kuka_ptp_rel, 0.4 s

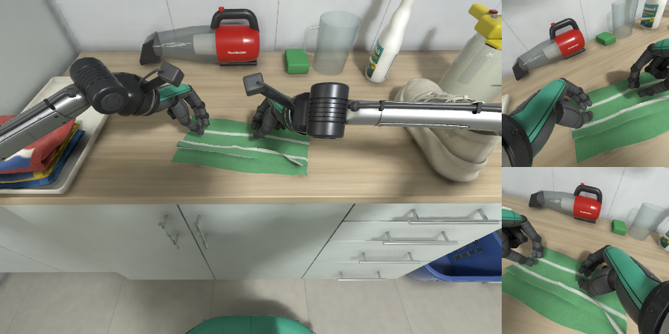R joints 92 45 -100 118 35 -55 108, 513 -15 923, 12 44 -89, 99 -11 8, 8, tips 15 36 124, 23 58 125, 6 59 125, -10 40 66, -22 39 60. L joints 53 54 -52 114 54 -57 53, 528 113 923, 0 -38 -92, -99 12 -5, 8, tips 15 -35 125, 24 -59 126, 6 -58 126, -10 -40 66, -21 -39 60. Torso joints 249. Base. Head 0 46. Camera 131 0 1293, 61 0 -80, 0 -100 0

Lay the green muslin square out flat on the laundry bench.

R: PTP_REL {A1 -0.64, A2 0.02, A3 -0.14, A4 0.10, A5 -1.49, A6 0.08, A7 0.60}
R: GRIP(9.9)
L: PTP_REL {A1 -0.31, A2 0.06, A3 -0.08, A4 0.04, A5 -0.27, A6 0.28, A7 0.07}
L: GRIP(8.4)
